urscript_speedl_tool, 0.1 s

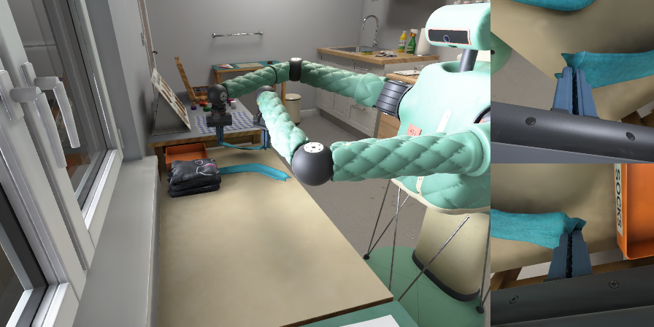R -135 502 1259, -1 100 0, -97 -1 -23, 3. L 72 502 1196, 0 100 0, -72 0 70, 3. Base. Camera 577, -2 45 89, 100 4 0

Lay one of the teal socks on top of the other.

speedl(in_tool([0.097, -0.002, -0.028, -0.13, -0.03, 0.01]), a=5) # right
rq_move(253) # right
speedl(in_tool([0.047, -0.091, -0.021, 0.00, 0.00, 0.00]), a=5) # left
rq_move(255) # left
set_base([0.000, 0.000, 0.00])
